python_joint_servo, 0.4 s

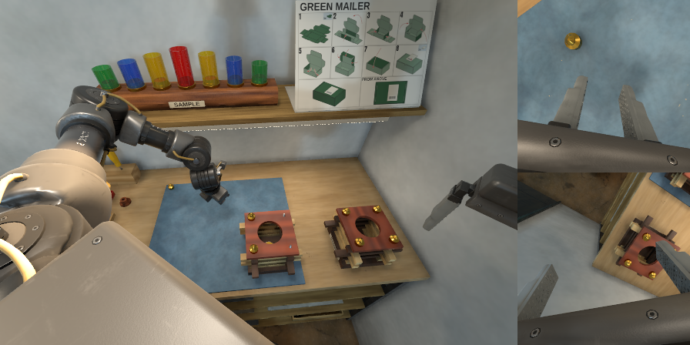R joints 146 20 -125 126 -49 35 -156, 404 -156 468, 0 0 -100, 19 98 0, 110. L joints 84 59 -123 110 -50 -34 -50, 463 445 108, 29 18 -94, -7 -98 -21, 36. Torso joints 928. Base. Head 32 46. Camera 119 43 765, 59 37 -72, 53 -85 0
right.servo_j([2.549, 0.342, -2.184, 2.200, -0.853, 0.614, -2.720])
right.gripper.move(0.110)
left.servo_j([1.470, 1.021, -2.138, 1.919, -0.881, -0.602, -0.878])
left.gripper.move(0.036)
torso.move(0.928)
base.move(0.000, 0.000, 0.000)
head.move(0.555, 0.800)

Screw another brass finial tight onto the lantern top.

right.servo_j([2.552, 0.344, -2.185, 2.199, -0.855, 0.617, -2.723])
left.servo_j([1.346, 1.070, -2.118, 1.711, -0.613, -0.601, -0.956])
torso.move(0.927)
